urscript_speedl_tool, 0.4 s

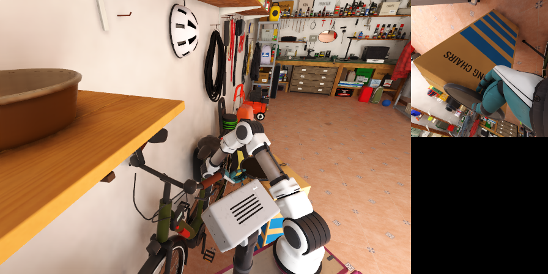R 231 771 947, 93 -26 26, 25 97 7, 28, tips 15 25 124, 21 69 125, 4 69 125, -12 69 122. Camera 1666, 0 48 88, 100 1 0

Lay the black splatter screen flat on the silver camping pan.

speedl(in_tool([0.000, 0.006, 0.025, 0.00, 0.00, 0.00]), a=5)
rq_move(179)
set_thumb([0.000, 0.000, 0.000])
set_index([0.000, 0.000, 0.000])
set_middle([0.000, 0.000, 0.000])
set_ring([0.000, 0.000, 0.000])
